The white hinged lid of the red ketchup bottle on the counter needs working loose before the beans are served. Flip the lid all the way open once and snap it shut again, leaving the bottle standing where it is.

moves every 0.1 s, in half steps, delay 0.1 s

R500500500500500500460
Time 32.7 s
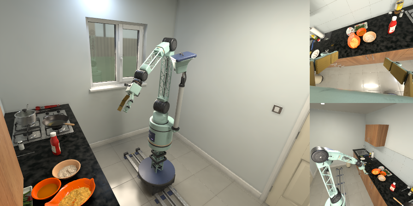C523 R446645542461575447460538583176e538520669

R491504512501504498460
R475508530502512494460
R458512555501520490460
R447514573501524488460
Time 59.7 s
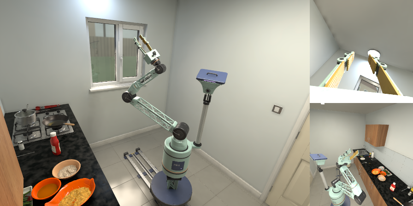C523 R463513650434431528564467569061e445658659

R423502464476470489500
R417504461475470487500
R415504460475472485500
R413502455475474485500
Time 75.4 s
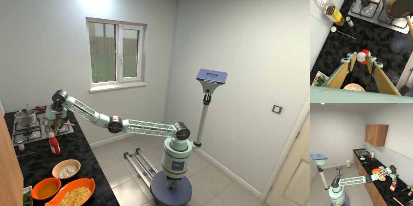C523 R306700535466594500559521578042e429687559

R506506510511500491500
R504506501513500491500
R500506500
hold
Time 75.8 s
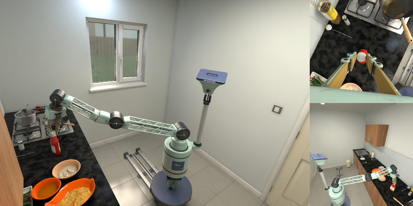C523 R307700537472596506560513579042e432672558

hold
hold
hold
hold
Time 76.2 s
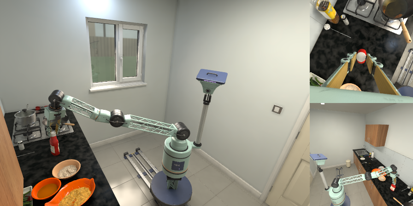C523 R307700537473596508560511579043e433670558

hold
hold
R492512498
hold
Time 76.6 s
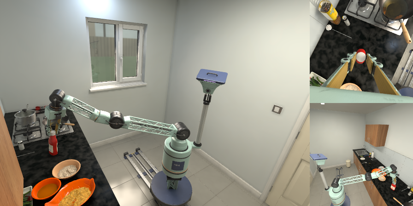C523 R307699536471596507560512579042e431676558

hold
hold
hold
hold
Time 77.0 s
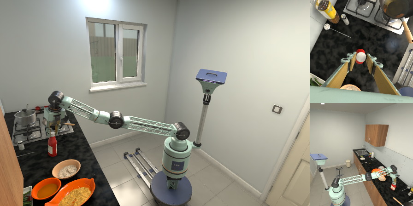C523 R307702537474596508561510579043e433671558

R496508499
hold
hold
hold
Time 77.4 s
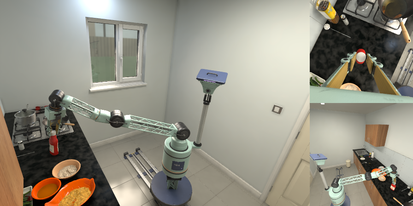C523 R308699537472596507560511579042e432673558

hold
hold
R499500502
R505492505
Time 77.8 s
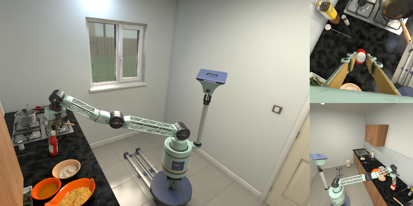C523 R307700537472596507560512579042e432674558

R507484506
R504496507
R508498510
R508494510
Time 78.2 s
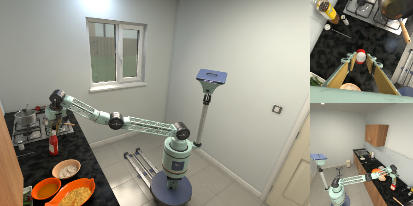C523 R308700538472596507560512579042e431677558

R508494510
R508500508
R508500508
R507500506
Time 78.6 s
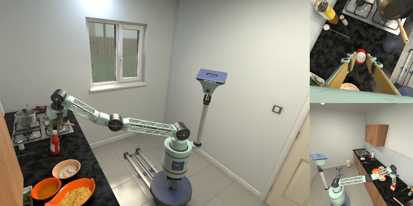C523 R309700540472596507560512579042e430682559

R505502505
R505502504
R501504502
hold
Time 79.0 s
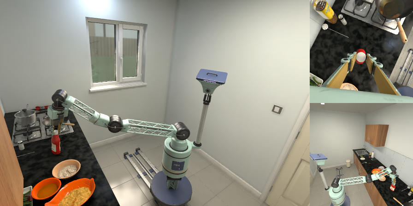C523 R310701541472596507560512579042e429686559

hold
R502498501500500500516
hold
hold
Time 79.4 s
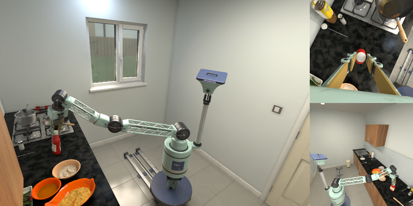C523 R311701541473596508560511579042e429686559

hold
hold
hold
R500500500
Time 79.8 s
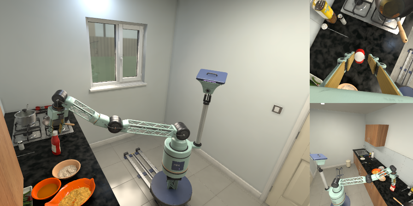C523 R310701541473596508560511579058e429686559

R497498495496500501500
R492496490491498502500
R491496489489498501500
R491494489489498501500
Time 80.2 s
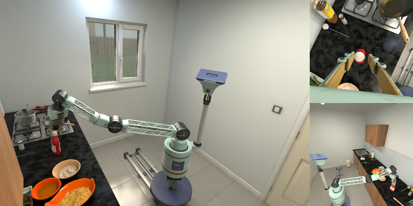C523 R310701540472596505560513579058e428686560

R492494492489500501500
R492494492491498502500
R494496492492498500500
R494498492494498500500
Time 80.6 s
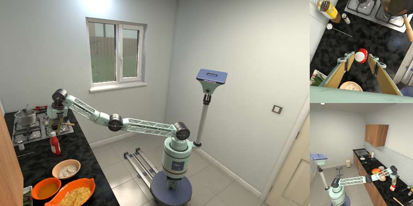C523 R308701538472596499559518578058e428683562

hold
R499500498
hold
hold
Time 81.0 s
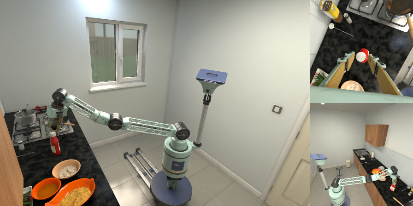C523 R307700537472596496559520578058e429682563

R495498495501500502500
R491496489503500505500
R491490487503500505500
R496484493501502504500
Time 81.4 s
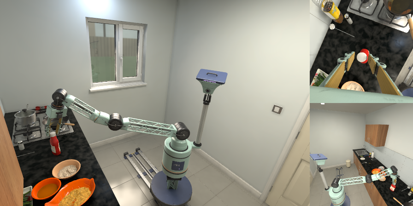C523 R306700536471596496558521579058e429682562

R497478497496502505500
R495474496495500505500
R490472491492500506500
R488466482490500508500
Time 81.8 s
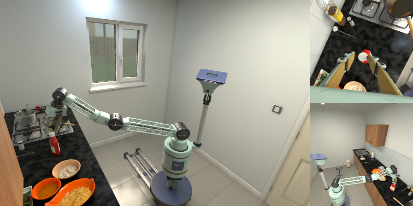C523 R305696535468595496558524578058e429680562

R484466475485498508500
R483470472483498508500
R482478474481498507500
R480494474481496507500
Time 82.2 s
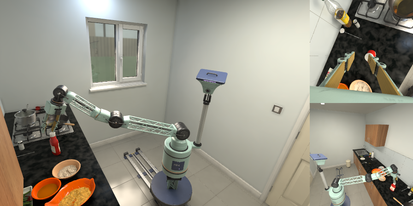C523 R303689531463592488557533576058e430676563

R480506476484498504500
R483512479488498505500
R486512482
R489516487
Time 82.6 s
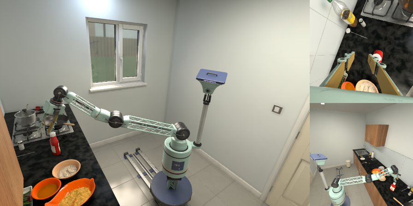C523 R299689526461589478555542573058e429678565

R492514490501502502500
R497506495503502503500
R497508495
R500502500502500501500
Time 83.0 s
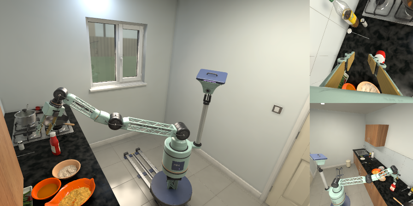C523 R297692523459589479554543573058e429682563

R508488508504502499500
R516482519507502498538
R523484529512502495500
R525502536517502492500
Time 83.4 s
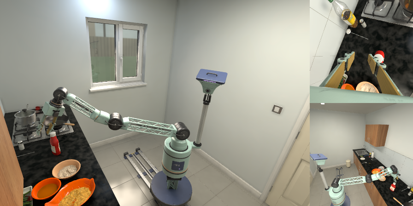C523 R298691524459589481555541573058e429681563

R524518534521502491500
R522518527521502493500
R512516516514502494500
hold
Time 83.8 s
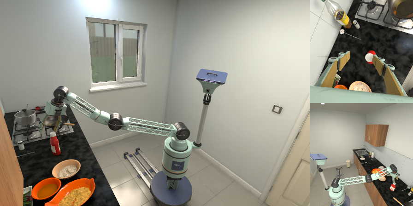C523 R304692531463592492557530577096e429681561

hold
hold
R509504513501498496484
R517510528502498492466
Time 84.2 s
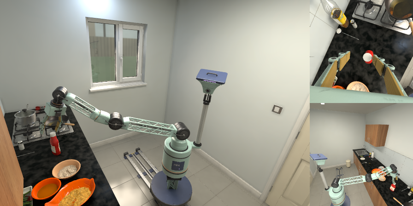C523 R304693532465593495558526577096e430679560

R517520529503498490500
R512532518505500491466
R503530503507500496500
R496522491512502501490
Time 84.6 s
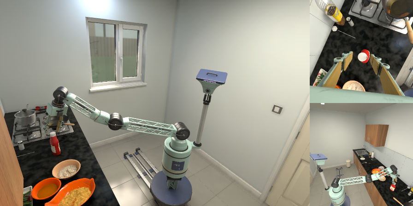C523 R307696537469595496558522578068e429682562

R492512483517504507500
R491502479520504510500
R489502478522504512500
R489502480520502512500
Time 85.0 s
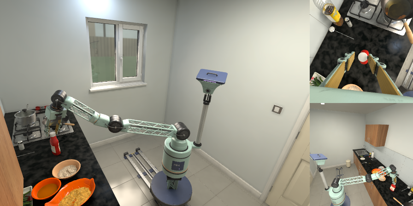C523 R306699534466594506559516579058e430684556

R493502488512502508500
hold
hold
R500498500499500502472
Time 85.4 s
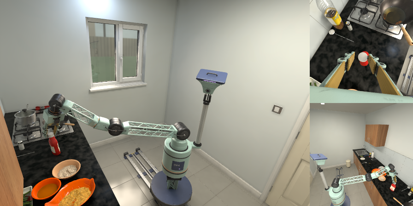C523 R304700532462591515560512579058e431686550

hold
hold
hold
hold
